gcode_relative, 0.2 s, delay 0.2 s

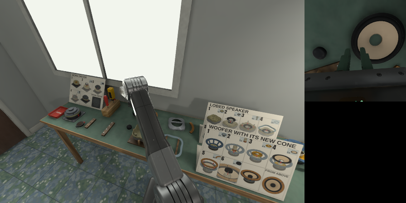R 608 435 81, 0 0 -100, 97 -25 0, 21. Base. Camera -85 33 758, 76 27 -59, 34 -94 0

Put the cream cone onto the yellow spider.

G91 G1 X0.2 Y-0.4 Z-20.5
